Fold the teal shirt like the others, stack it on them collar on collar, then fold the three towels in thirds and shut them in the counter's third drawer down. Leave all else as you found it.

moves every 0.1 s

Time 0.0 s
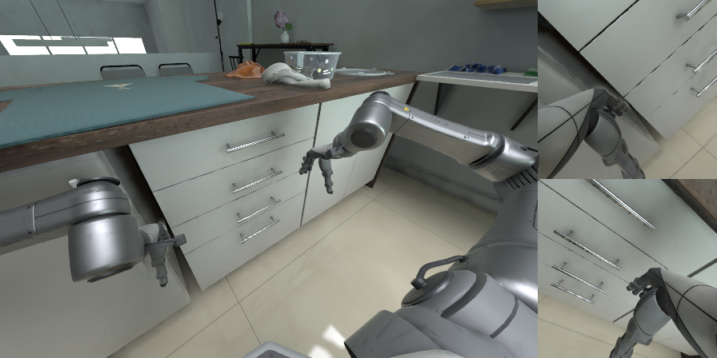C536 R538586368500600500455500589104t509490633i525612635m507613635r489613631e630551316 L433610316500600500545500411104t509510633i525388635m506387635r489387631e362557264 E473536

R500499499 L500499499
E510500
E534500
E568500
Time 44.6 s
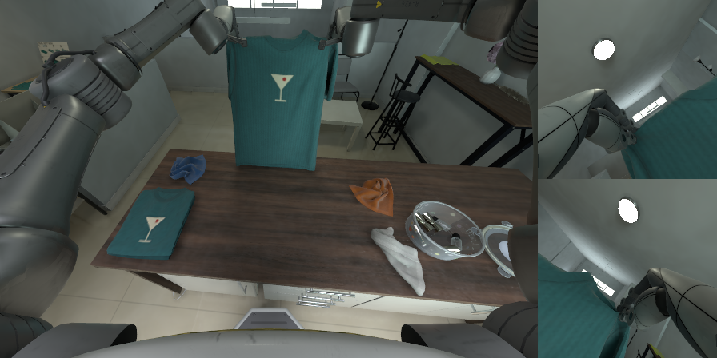C549 R559540455506563578504422563000t517543634i526554636m508554636r489551632e593509321 L469539462506563577496578437000t517460635i525448635m507448636r489449632e418537333 E500549

R500495508507500500500t506541477e481506511 L501492508507501500500t506457477
R495502507505500500500t506541477e460491510 L501493504505500499500t506457477e517496503
R498495506505501499500t506541477e441478507 L500494503504500500500t506457477e517487502
R501485503505501499500t506541477e450481504 L497495501503500500500t506457477e514488501
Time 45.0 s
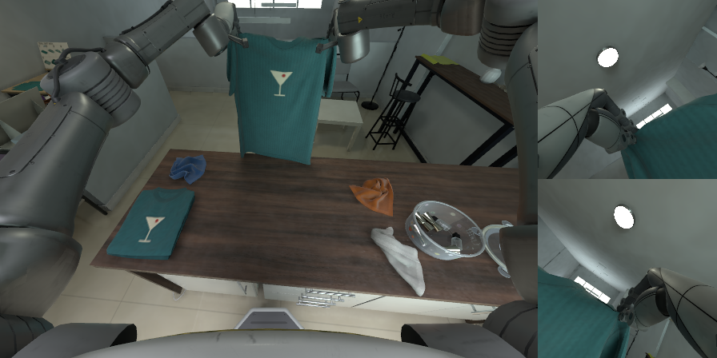C549 R559538460506555583504417555000t517543634i526554636m508554636r489551632e579504323 L470536467507555583495583445000t517460635i525447635m507448636r489449632e421535333 E500549

R502485499t506541477 Lt506457477
R502495497t506541477 Lt506457477
Rt506541477 Lt506457477
R503500498500501500500t506541477 Lt506457477
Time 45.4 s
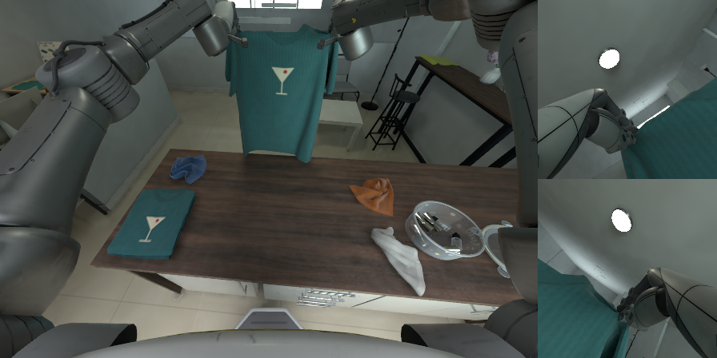C549 R560535461506553585504415553000t517543634i526554636m508554636r489551632e575501323 L469536468507554584495584446000t517460635i525447635m507448636r489449632e423534334 E500549

Rt506541477 Lt506457477
Rt506541477 Lt506457477
Rt506541477 L498499495t506457477e507496502
Rt506541477 Lt506457477
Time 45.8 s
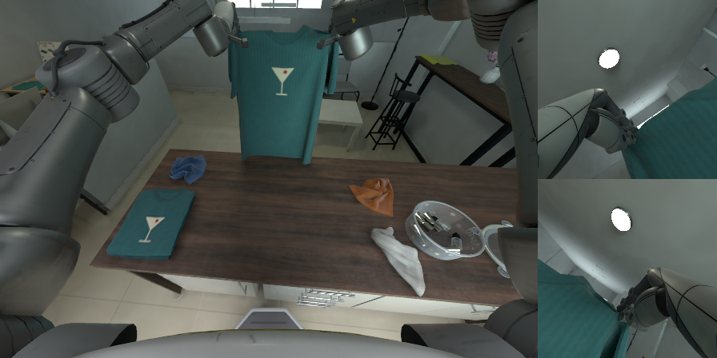C549 R560535461507553584504415553000t517543634i526554636m508554636r489551632e575501323 L469536467507554584495584446000t517460635i525447635m507448636r489449632e422533333 E500549

Rt506541477 Lt506457477
Rt506541477 Lt506457477
Rt506541477 Lt506457477
Rt506541477 Lt506457477
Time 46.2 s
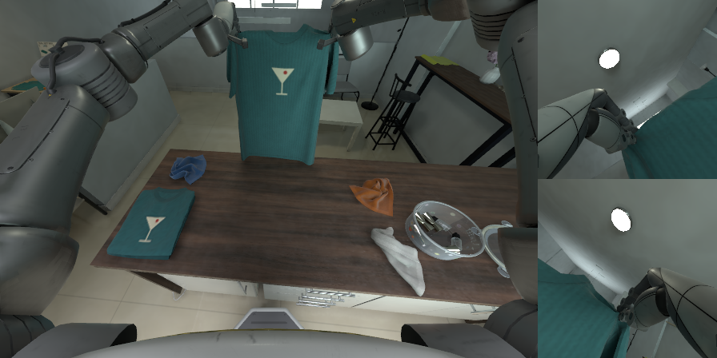C549 R560535461507553584504415553000t517543634i526554636m508554636r489551632e574501323 L469536467507554584495584446000t517460635i525447635m507448636r489449632e422532333 E500549

Rt506541477 Lt506457477
Rt506541477 Lt506457477
Rt506541477 Lt506457477
Rt506541477 Lt506457477
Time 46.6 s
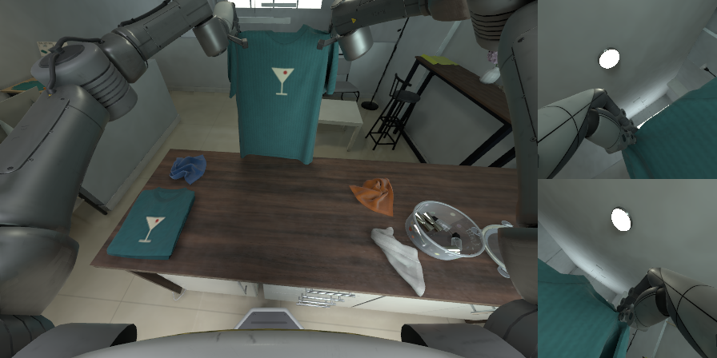C549 R560535461507553584504415553000t517543634i526554636m508554636r489551632e575501323 L469536467507554584495584446000t517460635i525447635m507448636r489449632e422532333 E500549

Rt506541477 Lt506457477
Rt506541477 Lt506457477
Rt506541477 Lt506457477
Rt506541477 Lt506457477
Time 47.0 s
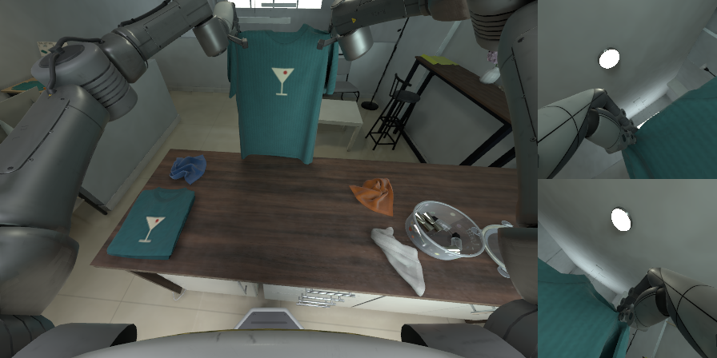C549 R560535461507553584504415553000t517543634i526554636m508554636r489551632e575501323 L469536467507554584495584446000t517460635i525447635m507448636r489449632e422532333 E500549

Rt506541477 Lt506457477
Rt506541477 Lt506457477
Rt506541477 Lt506457477
Rt506541477 Lt506457477
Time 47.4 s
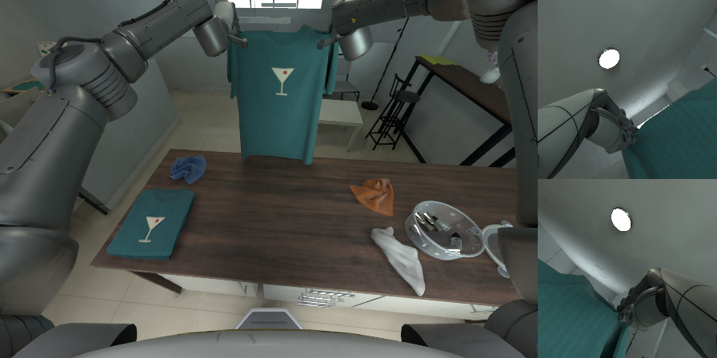C549 R560535461507553584504415553000t517543634i526554636m508554636r489551632e575501323 L469536467507554584495584446000t517460635i525447635m507448636r489449632e422532333 E500549

Rt506541477 Lt506457477
Rt506541477 Lt506457477
Rt506541477 Lt506457477
Rt506541477 Lt506457477
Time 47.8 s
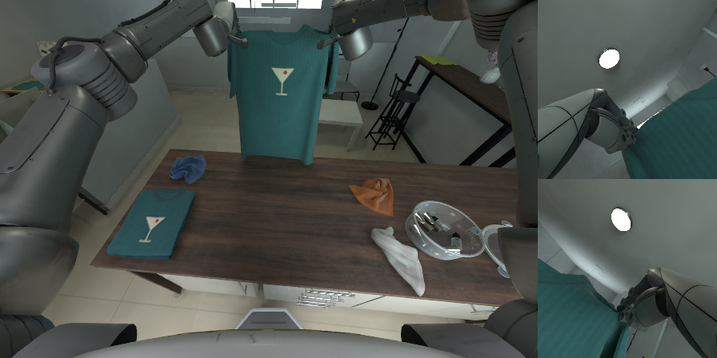C549 R560535461507553584504415553000t517543634i526554636m508554636r489551632e575501323 L469536467507554584495584446000t517460635i525447635m507448636r489449632e422532333 E500549

Rt506541477 Lt506457477
Rt506541477 Lt506457477
Rt506541477 Lt506457477
Rt506541477 Lt506457477
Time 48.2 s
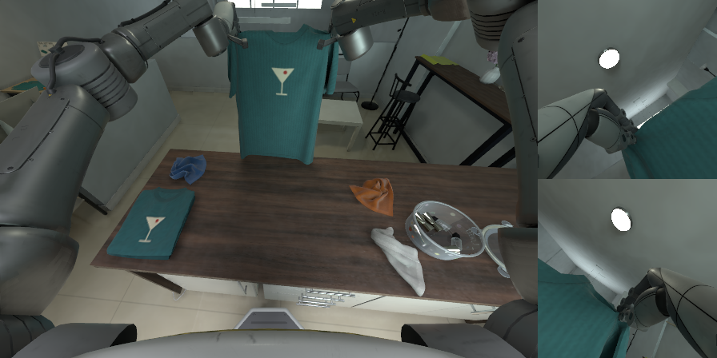C549 R560535461507553584504415553000t517543634i526554636m508554636r489551632e575501323 L469536467507554584495584446000t517460635i525447635m507448636r489449632e422532333 E500549

Rt506541477 Lt506457477
Rt506541477 Lt506457477
Rt506541477 Lt506457477
Rt506541477 Lt506457477
R500501496499500500500t506541477 L500501496499500500500t506457477
R500505493497500500500t506541477 L500504494497500500500t506457477
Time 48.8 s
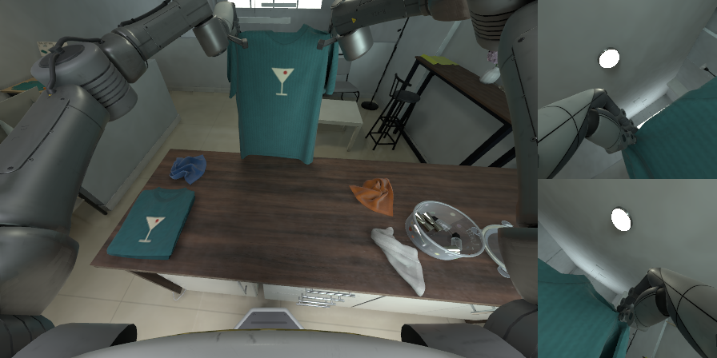C549 R560535461507554584504416554000t517543634i526554636m508554636r489551632e575501323 L469536467507555583495584445000t517460635i525447635m507448636r489449632e422532333 E500549

R500508491495500500500t506541477e501504502 L499507492495500500500t506457477
R500508491494501501500t506541477e502504502 L499508492494500501500t506457477
R500509491494501501500t506541477e501504502 L500508492494500501500t506457477
R500510491493500500500t506541477e500503502 L500508492495500500500t506457477
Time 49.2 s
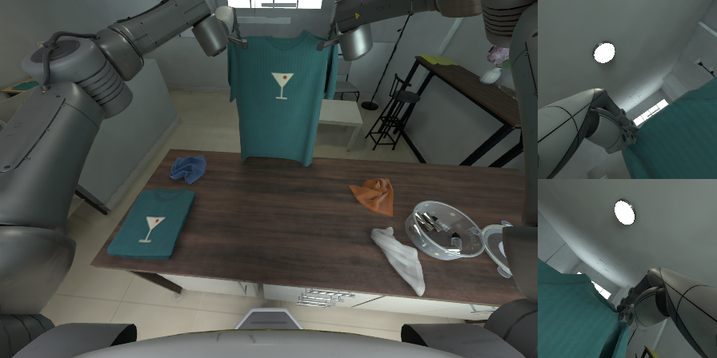C549 R560539458507559580506419559000t517543634i527554636m508554636r489551632e577500322 L469540465507560579495580440000t517460635i525447635m507448636r489449632e421531333 E500549

R500511490494500500500t506541477e502504501 L499509491495500500500t506457477
R500509488495500501500t506541477e506504501 L498510488495500501500t506457477
R499510486495500501500t506541477e510506500 L499510485495500501500t506457477
R499510485496500500500t506541477e510506500 L499511484495500500500t506457477
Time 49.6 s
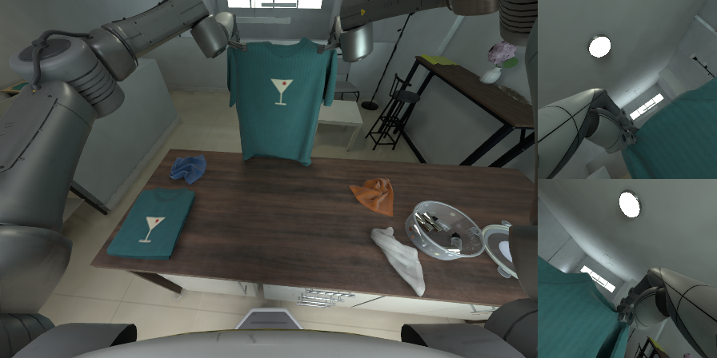C549 R559545453507566574506425566000t517543634i527554636m508554636r489551632e581499320 L469545461506567574494575434000t517460635i525447635m507448636r489449632e417530332 E500549

R499510485496500500500t506541477e506503500 L499510485496500500500t506457477
R499510486496500500500t506541477 L500510485496500500500t506457477
R499512484495500501500t506541477 L498512484495500500500t506457477
R498516479493500501500t506541477 L498516479494501501500t506457477
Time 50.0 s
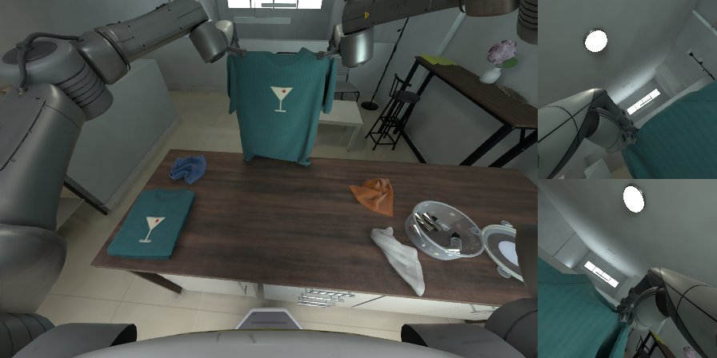C549 R559550448506571570506429571000t517543634i527554636m508554636r489551632e585498319 L468550456506571570494570429000t517460635i525447635m507448636r489449632e412531330 E500549

R498518476493500501500t506541477e510502497 L498519475493501501500t506457477
R498519474492500500500t506541477e512503497 L498519473492500501500t506457477
R499520474492500500500t506541477 L498519474492500501500t506457477
R499519474492500501500t506541477 L499519474492500500500t506457477
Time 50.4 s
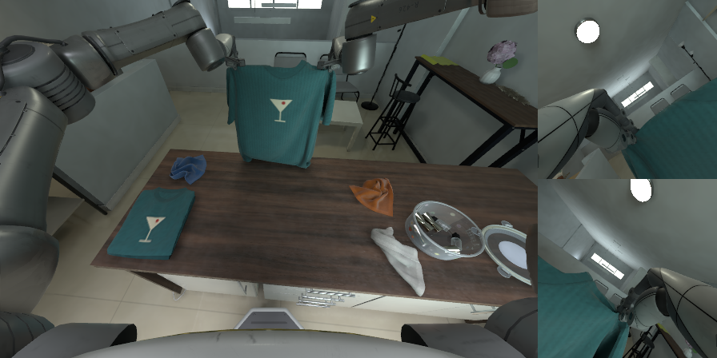C549 R558559438506578562507437578000t517544634i527554636m508554636r489551632e590497316 L468558445505578562493563422000t517459635i525447635m507447636r489449632e404531328 E500549

R499520475492500501500t506541477 L498520475491500500500t506457477
R498519475492500501500t506541477 L498520475491500501500t506457477
R497519475492500501500t506541477 L497519475492500501500t506457477
R498519475492500501500t506541477 L498519475492500501500t506457477
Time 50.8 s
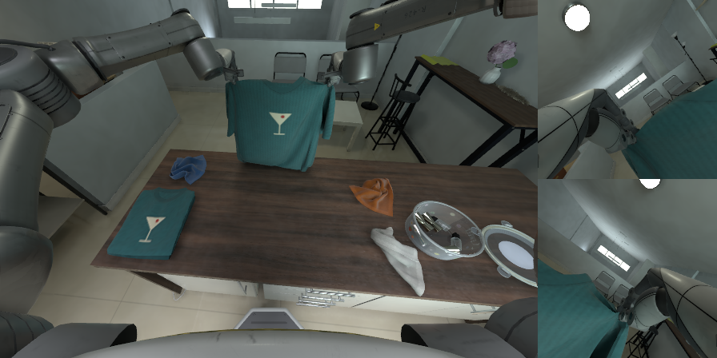C549 R557568428505584553508446584000t517544634i527554636m508554636r489551632e593495314 L467568435505585553493553416000t517459635i525447635m507447636r489449632e399531325 E500549

R498520475492500500500t506541477e508506500 L498520475492500501500t506457477
R498522475493500500500t506541478e510510501 L499521475493500501500t506457477
R499523475494500501500t506541478 L498522475494500500500t506457477
R499523475494500501500t506540478m497486492 L498522476494500500500t506457477
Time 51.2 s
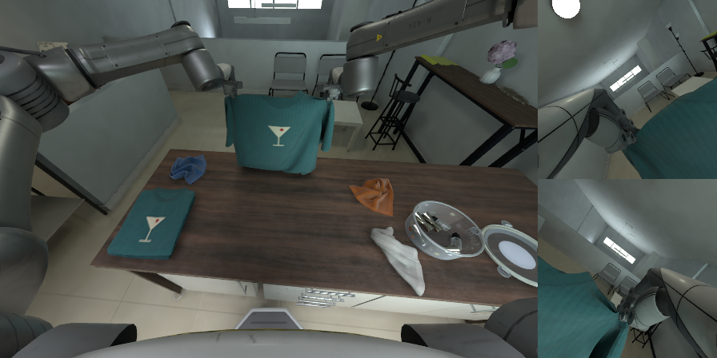C549 R556576419504589546508454588000t517544634i527554636m508554636r489551632e598497313 L466576426504589546492546411000t517459635i525447635m507447636r489449632e394533323 E500549

R498523475494499500500t506540477 L498523476494500501500t506458477
R498523475494500500500t506540477m497485492 L498522475494500501500t506458477
R498523476494500501500t506540477 L498522475494500500500t506458477
R498523476494500501500t506540477 L498522475494500500500t506458477
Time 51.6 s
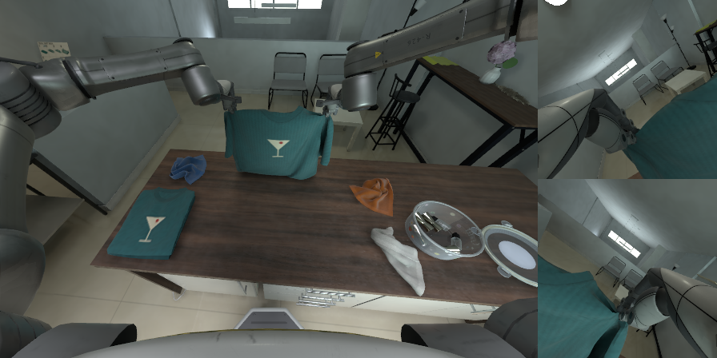C549 R555587407503593537508463592000t517544634i527555636m507554637r489551632e600499312 L465587415503593537492537408000t517459635i525447635m507447636r489449632e391535321 E500549

R498522476494500500500t506540477 L498523476494500501500t506458477
R498522475494500500500t506540477m499485491e497504504 L498523476494500501500t506458477
R498523475494500500500t506540477 L498523476493500501500t506458477
R498523475494500500500t506540477 L498522475494500500500t506458477
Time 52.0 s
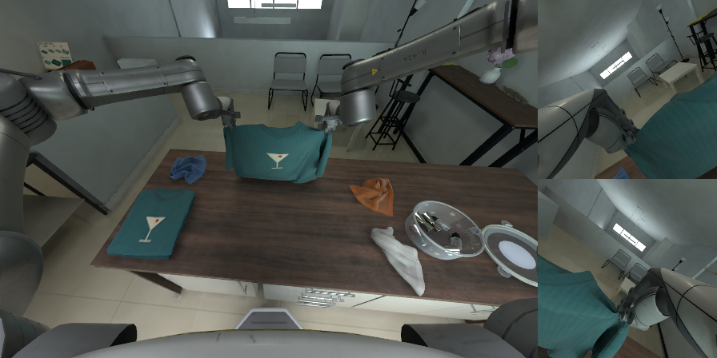C549 R554598397503595530508470595000t518544634i527555636m506554637r489551632e601500313 L464597405502596529492529405000t517459635i525447635m507447636r489449632e387538320 E500549

R498523476494500501500t506540477 L498522476494500500500t506458477
R499523476494500501500t506540477 L498523476494500501500t506458477
R498523476494500500500t506540477 L499523476494500501500t506458477
R498523476494500500500t505540477 L499522475494500501500t506458477
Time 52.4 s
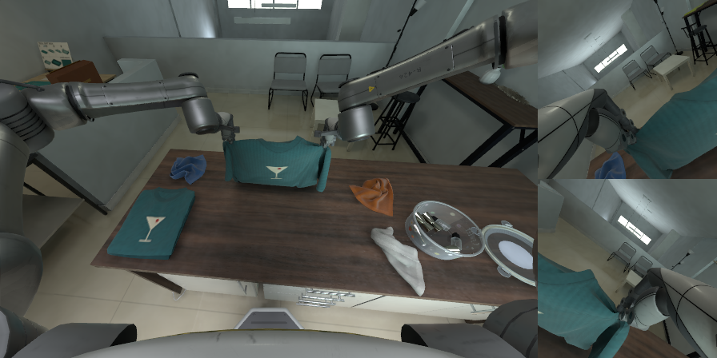C549 R554608387502598521509479597000t518544634i527555636m506554637r489551632e602504314 L463607395502598521492521403000t517459635i525447635m507447636r489449632e385541318 E500549

R498522476494500500500t505540477 L498523475494500500500t506458477
R498523475494500501500t505540477 L498523475494500500500t506458477
R498523475494500501500t505540477e497510507 L498522476494500501500t506458477
R498523476494500500500t505540477 L498522476494500501500t506458477
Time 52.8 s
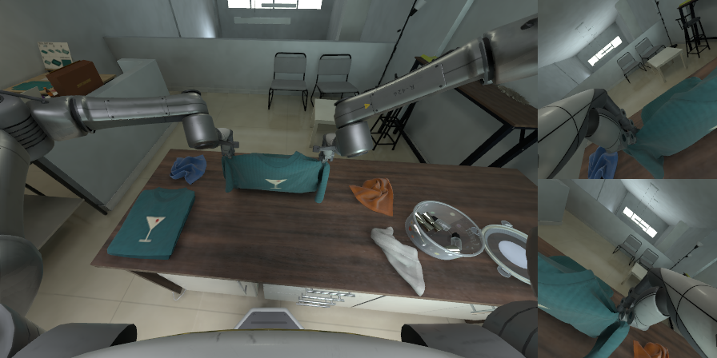C549 R553618377501599513509487599000t518544634i527555636m506554637r489551632e603508316 L462618385501599513492513401000t517459635i525447635m507447636r489449632e383545317 E500549

R499523476494500500500t505540477 L499523476494500500500t506458477
R499523476494500501500t505540477 L498524476494500500500t506458477
R499523476494500501500t505540477 L498523476494500501500t506458477
R498523475494500500500t505540477 L498522476494500501500t506458477
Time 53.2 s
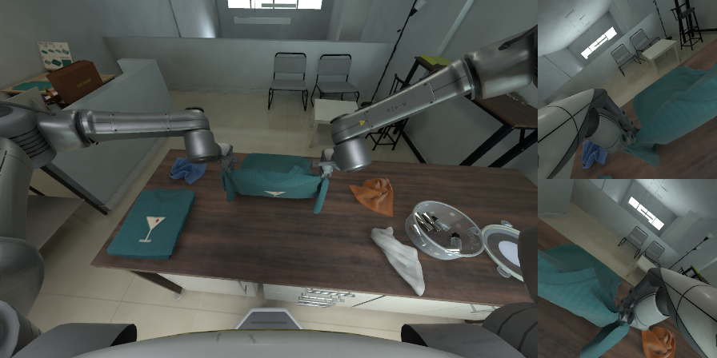C549 R552628367500600505509495599000t518545634i527555636m506554637r489551632e603513318 L461628375500600505492505400000t517459635i525447635m507447636r489449632e382549316 E500549

R498518479495500500500t505540477 L499518480495500501500t506458477
R499509489t505540477 L500509489t506458477
Rt505540477 L500502496499500500500t506458477
Rt505540477 Lt506458477
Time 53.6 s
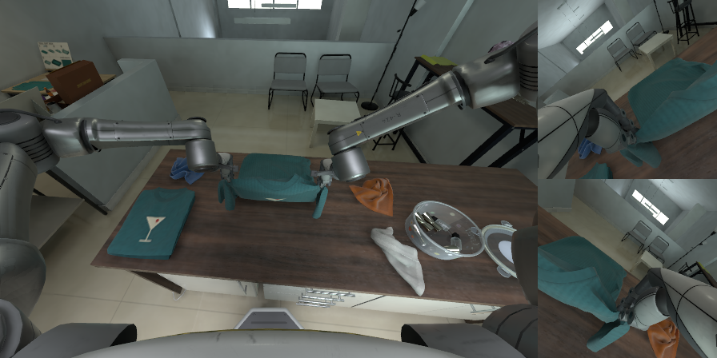C549 R551634362500600500509500600000t518545634i527555636m506554637r489551632e603516320 L461633369500600500492500400000t517459635i525447635m507447636r489449632e382551316 E500549

Rt505540477 Lt506458477
Rt505540477 Lt506458477
Rt505540477 Lt506458477
Rt505540477 L500498500t506458477
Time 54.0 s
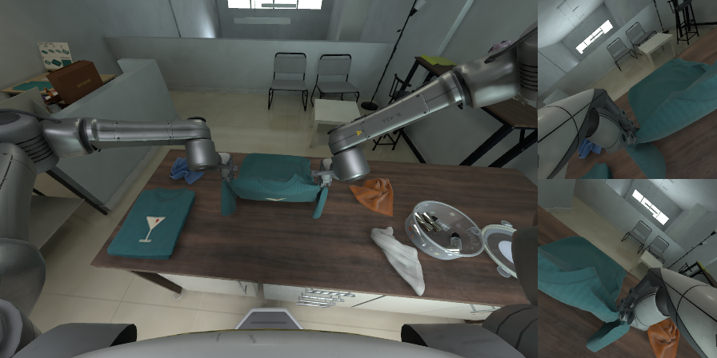C549 R551634362500600500509500600000t518545634i527555636m506554637r489551632e603516320 L461633369500600500492500400000t517459635i525447635m507447636r489449632e381551316 E500549

Rt505540477 Lt506458477
Rt505540477 Lt506458477
Rt505540477 Lt506458477
Rt505540477 Lt506458477
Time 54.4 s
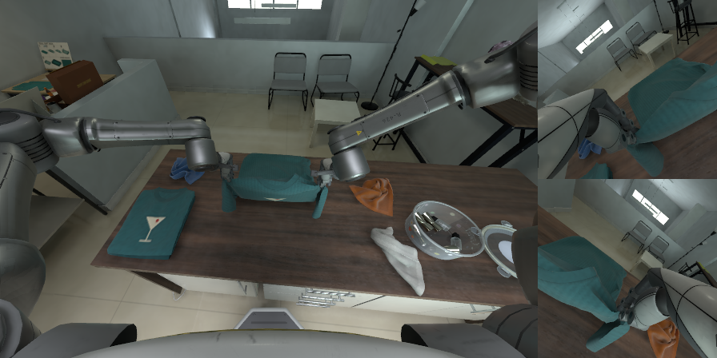C549 R551634362500600500509500600000t518545634i527555636m506554637r489551632e603516320 L461633370500600500492500400000t517459635i525447635m507447636r489449632e382551316 E500549

Rt505540477 Lt506458477
Rt505540477 Lt506458477
Rt505540477 Lt506458477
Rt505540477 Lt506458477
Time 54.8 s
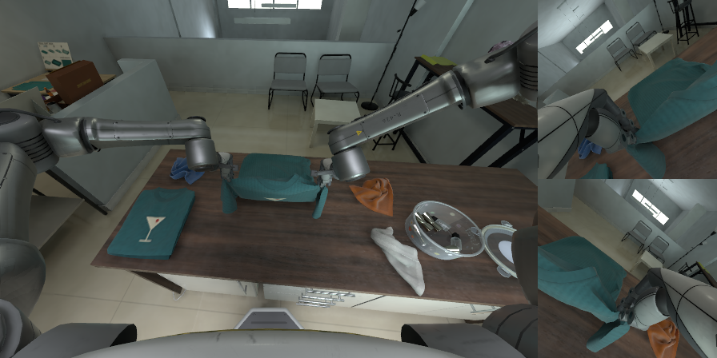C549 R551634362500600500509500600000t518545634i527555636m506554637r489551632e603516320 L461633370500600500492500400000t517459635i525447635m507447636r489449632e382551316 E500549

Rt505540477 Lt506458477
Rt505540477 Lt506458477
Rt505540477 Lt506458477
Rt505540477 Lt506458477
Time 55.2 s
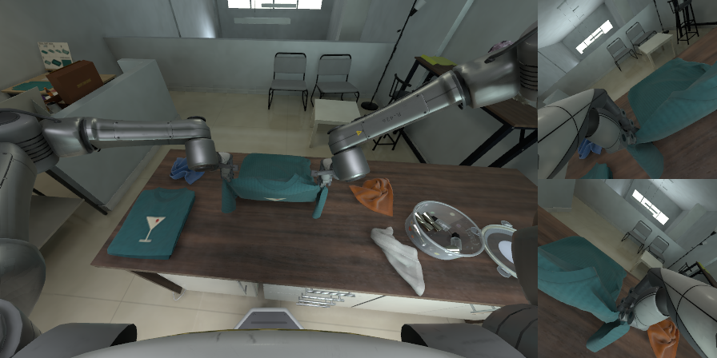C549 R551634362500600500509500600000t518545634i527555636m506554637r489551632e603516320 L461633370500600500492500400000t517459635i525447635m507447636r489449632e382551316 E500549

Rt505540477 Lt506458477
Rt505540477 Lt506458477
Rt505540477 Lt506458477
Rt505540477 Lt506458477
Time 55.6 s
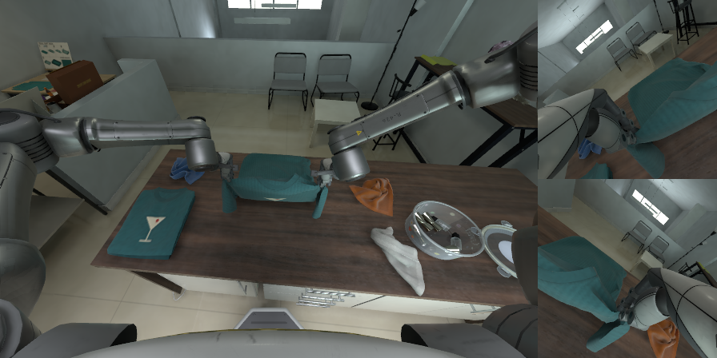C549 R551634362500600500509500600000t518545634i527555636m506554637r489551632e603516320 L461633370500600500492500400000t517459635i525447635m507447636r489449632e382551316 E500549

Rt505540477 Lt506458477
Rt505540477 Lt506458477
Rt505540477 Lt506458477
Rt505540477 Lt506458477
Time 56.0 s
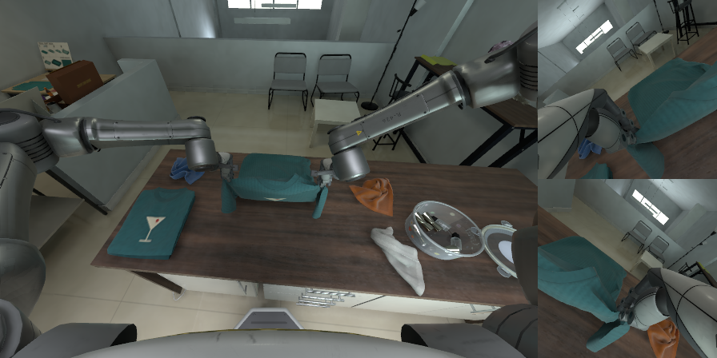C549 R551634362500600500509500600000t518545634i527555636m506554637r489551632e603516320 L461633370500600500492500400000t517459635i525447635m507447636r489449632e382551316 E500549

Rt505540477 Lt506458477
Rt505540477 Lt506458477
Rt505540477 Lt506458477
Rt505540477 Lt506458477
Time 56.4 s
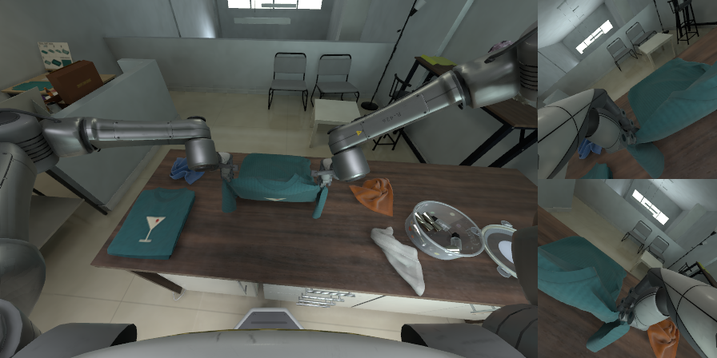C549 R551634362500600500509500600000t518545634i527555636m506554637r489551632e603516320 L461633370500600500492500400000t517459635i525447635m507447636r489449632e382551316 E500549

Rt505540477 Lt506458477
Rt505540477 Lt506458477
Rt505540477 Lt506458477
Rt505540477 Lt506458477
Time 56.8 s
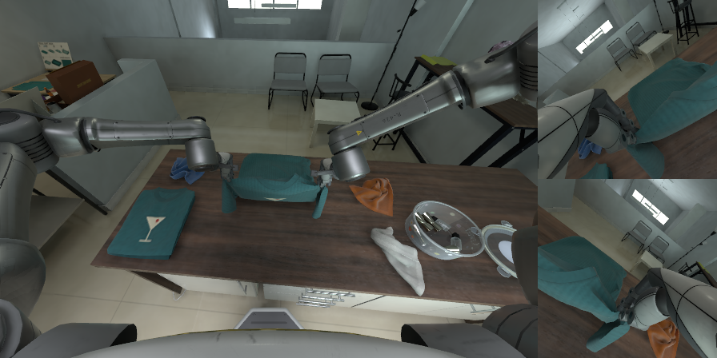C549 R551634362500600500509500600000t518545634i527555636m506554637r489551632e603516320 L461633370500600500492500400000t517459635i525447635m507447636r489449632e382551316 E500549

Rt505540477 Lt506458477
Rt505540477 Lt506458477
Rt505540477 Lt506458477
R500500497t505540477 L500500498t506458477
R499506492499500500500t505540477 L500506492499501500500t506458477
R499512487498500500500t505540477 L499513486498501500500t506458477
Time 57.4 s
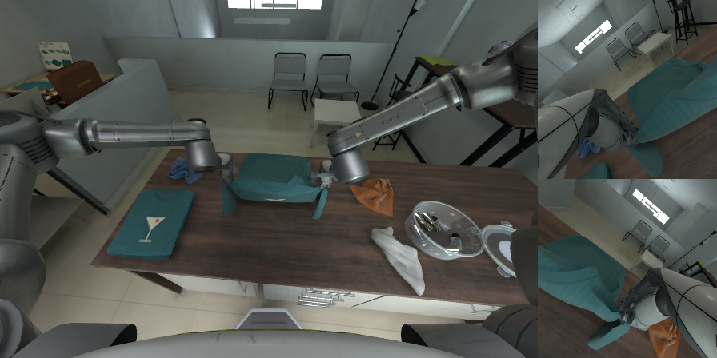C549 R551635361500600500509500600000t518545634i527555636m506554637r489551632e602517320 L461634369500600499491499400000t517459635i525447635m507447636r489449632e381552316 E500549

R499516484498499500500t505540477 L498517484498500500500t506458477
R499516483498499500500t505540477e496512506 L498517484498500500500t506458477
R499516483498500500500t505540477 L498517483498500500500t506458477
R498516483497500500500t505540477 L499516483498500500500t506458477
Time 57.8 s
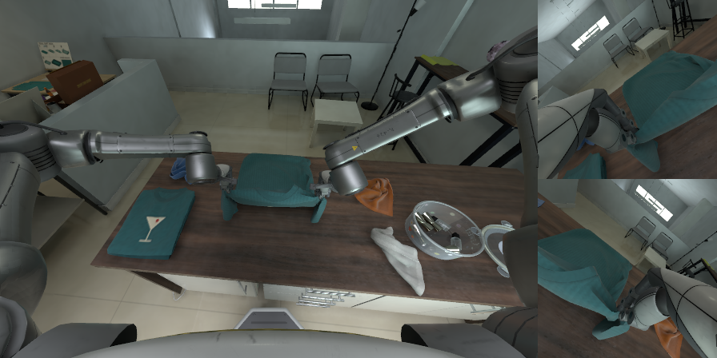C549 R551642354500600496508504600000t518545634i527555636m506554637r489551632e602522322 L460642362500600496491496400000t517459635i525447635m507447636r489449632e380556315 E500549

R496515484t505540477 L501515484498500501500t506458477
R495513486499500500500t505540477 L504513485498500501500t506458477
R494512486499500501500t505540477 L506512486t506458477
R493512486498500501500t505540477 L506512486499500500500t506458477
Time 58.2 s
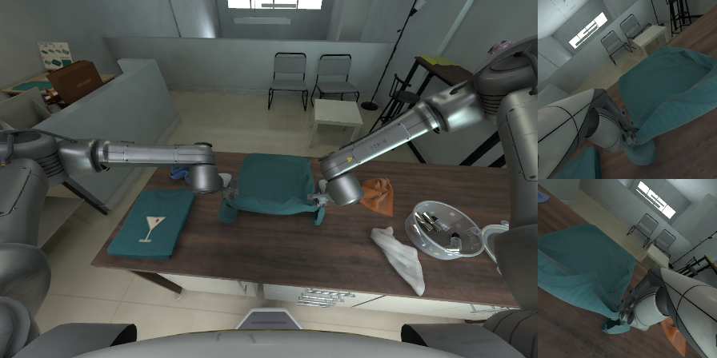C549 R548649348499600494508506599000t518545634i527555636m506554637r489551632e601528324 L462649356499600494491494401000t517459635i525447635m507447636r489449632e381560315 E500549

R492512487t505540477 L505512485498500500500t506458477
R493512487499500500500t505540477 L505512486t506458477
R493512486499500500500t505540477 L505512486499500500500t506458477
R493512487498500500500t505540477 L505512485498500500500t506458477
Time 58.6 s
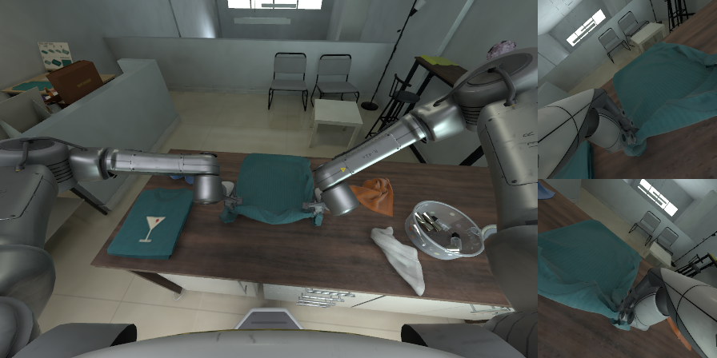C549 R545654343499600492508508599000t518545634i527555636m506554637r489551632e599534327 L464654350499600492491492401000t517459635i525447635m507447636r489449632e383565315 E500549

R493512487t505540477 L506512485t506458477
R493512486499500500500t505540477 L506512485499500500500t506458477
R495513485499500500500t505540477 L503513485499500500500t506458477
R496514484t505540477 L501513485499500500500t506458477
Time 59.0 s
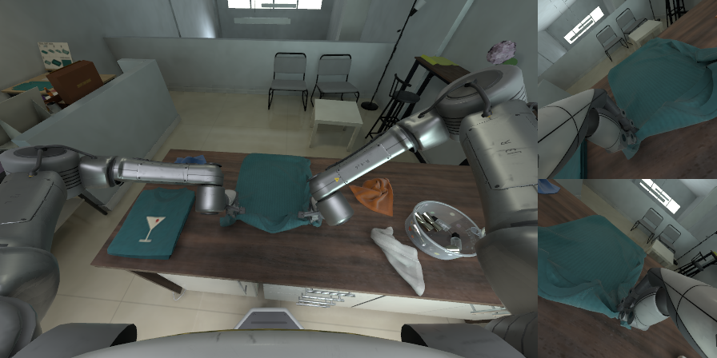C549 R542660337499599490508510599000t518545634i527555636m506554637r489551632e596540329 L465660344499599490491490401000t517459635i525447635m507447636r489449632e384569315 E500549

R497515484499500500500t505540477e493515504 L500514484498500500500t506458477
R498515484498500500500t505540477 L500515483t506458477
R498514484t505540477 L500515483499500500500t506458477
R498514484499500500500t505540477 L500514484499500501500t506458477
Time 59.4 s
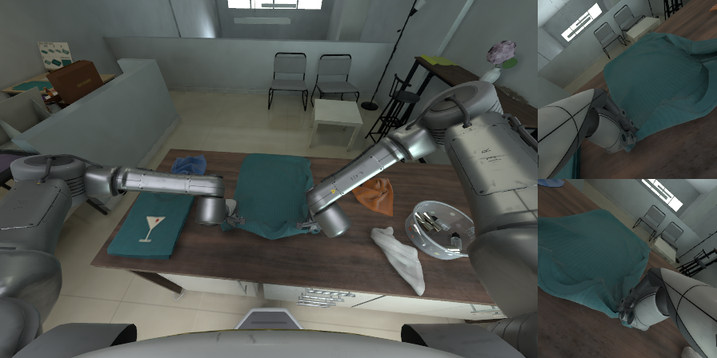C549 R541666331499599488508512599000t518545634i527555636m506554637r489551632e594547330 L465666337499599488491488401000t517459635i525447635m507447636r489449632e384574314 E500549

R498515483498500501500t505540477 L500514484498500501500t506458477
R498515484t505540477 L501514484t506458477
R499514484499500500500t505540477 L501515484499500500500t506458477
R498513485499500500500t505540477 L500513484499500500500t506458477
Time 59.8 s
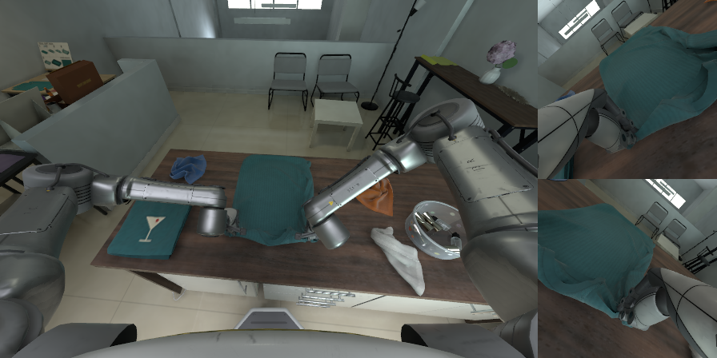C549 R540672324499599486508514599000t518545634i527555636m506554637r489551632e593555330 L465673331499599486491486401000t517459635i525447635m507447636r489449632e385580312 E500549

R499508490t505540477 L499508489t506458477
Rt505540477 Lt506458477
R500500499t505540477 Lt506458477
Rt505540477 Lt506458477
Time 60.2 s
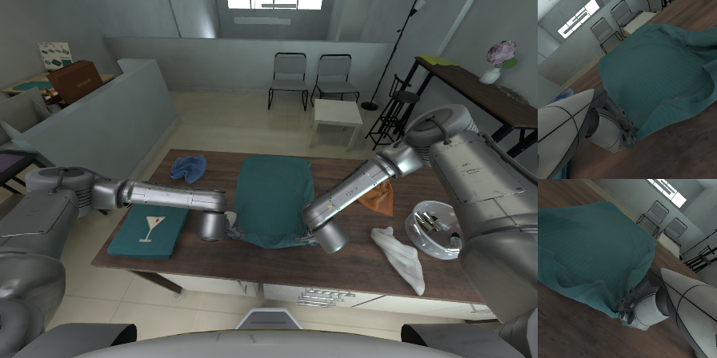C549 R540674323499599485508515599000t518545634i527555636m506554637r489551632e592558330 L465674329499599485491485401000t517459635i525447635m507447636r489449632e385581312 E500549

R500499499t505540477 Lt506458477
Rt505540477 Lt506458477
Rt505540477 Lt506458477
Rt505540477 Lt506458477
Rt505540477 Lt506458477
Rt505540477 Lt506458477
Rt505540477 Lt506458477
Rt505540477 Lt506458477
R501501497t505540477 L500501498t506458477
R504505492t505540477 L496506493t506458477
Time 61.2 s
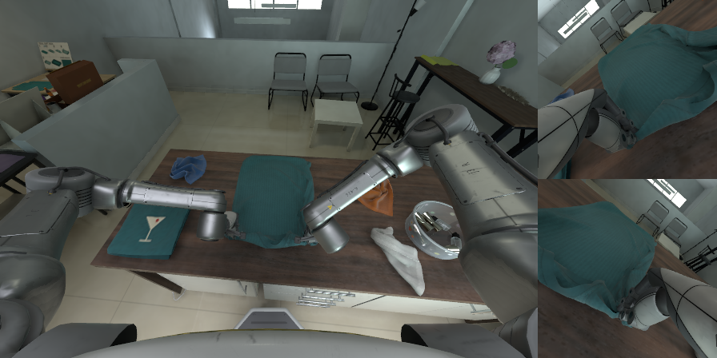C549 R540674323498599485508515599000t518545634i527555636m506554637r489551632e592558330 L465674329499599485491485401000t517459635i525447635m507447636r489449632e385581312 E500549

R507510488t505540477 L492510489t506458477
R508512485t505540477 L491512486t506458477
R508513484t505540477 L491512486t506458477
R508513485t505540477 L491513486t506458477
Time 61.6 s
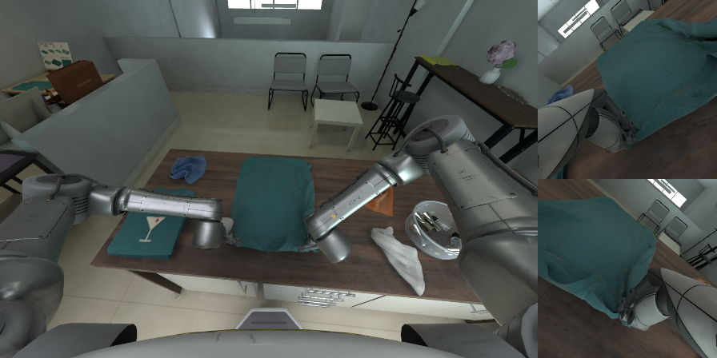C549 R543679318499599485508515599000t518545634i527555636m506554637r489551632e594564328 L461679325499599485492485401000t517459635i525447635m507447636r489449632e382584308 E500549

R508513485t505540477 L491513487t506458477
R508512485500500499500t505540477 L491513487t506458477
R507512485t505540477 L491512486t506458477
R505511485t505540477 L493511487t506458477
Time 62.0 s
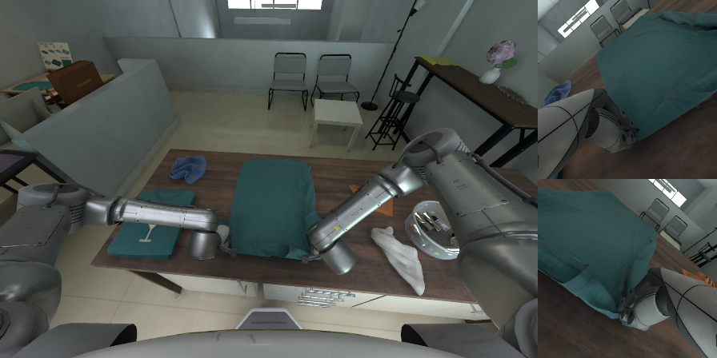C549 R546685312499599485508515599000t518545634i527555636m506554637r489551632e596570326 L457685320499599485491485401000t517459635i525447635m507447636r489449632e379588304 E500549

R502509486501500500500t505540477e492511500 L497509487501501500500t506458477e495511488
R501508486t505540477e467502512 L498507488t506458477e485529463
R500507488501500500500t505540477e435492522 L497504492500500500500t506458477e484532457
R500504493t505540477e443491518 L495502496t506458477e491518474
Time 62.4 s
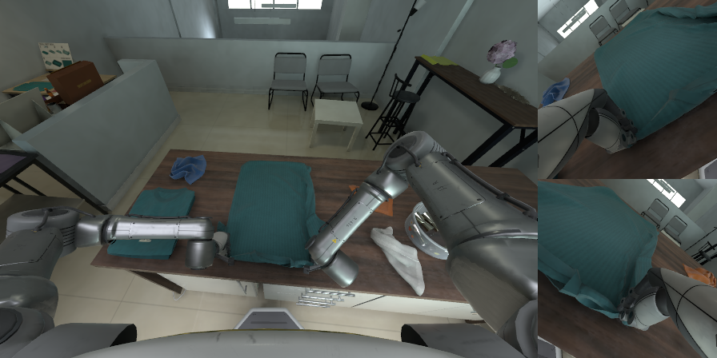C549 R546689307498599486508514599000t518545634i527555636m506554637r489551632e582572331 L456688315498599485491485402000t517459635i525447635m507447636r489449632e374597292 E500549

R500500498501500499500t505540477e472494508 Lt506458477
Rt505540477 Lt506458477
Rt505540477 Lt506458477
Rt505540477 Lt506458477
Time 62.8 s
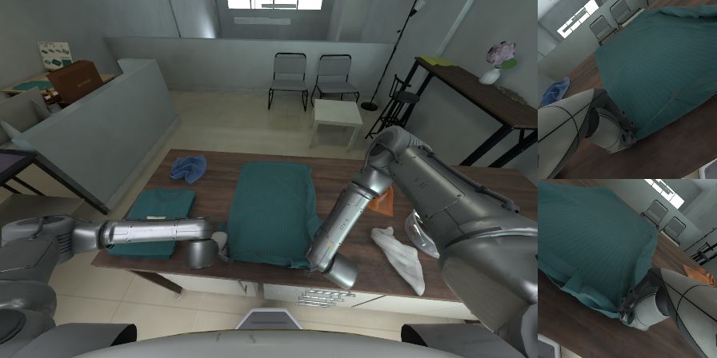C549 R547689306499599487508513599000t518545634i527555636m506554637r489551632e576571332 L456689316499599486491486401000t517459635i525447635m507447636r489449632e374598290 E500549

Rt505540477 Lt506458477
Rt505540477 Lt506458477
Rt505539478 Lt506459478i493524488
Rt503527486i495485493m500494494r500506501 Lt503471486i496514493m499505495r500494501
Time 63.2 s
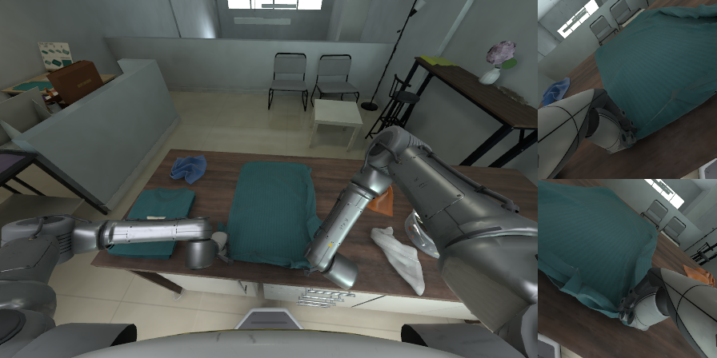C549 R547689306499599487508513599000t518545634i527555636m506554637r489551632e576571333 L456689316499599486491486401000t517459635i525447635m507447636r489449632e374598290 E500549

Rt499501497i498505499m500510498r500515501 Lt499496497i499494500m500487500r500485501
Rt497482501i497519500m500517500r500523500 Lt497514500i499479501m500480499r500476500
Rt496478501i496520500m499515499r500520500 Lt497519500i498478500m500483499r500480500
Rt496479501i498518499m500514500r500511499 Lt497519501i498481499m499486499r500489499
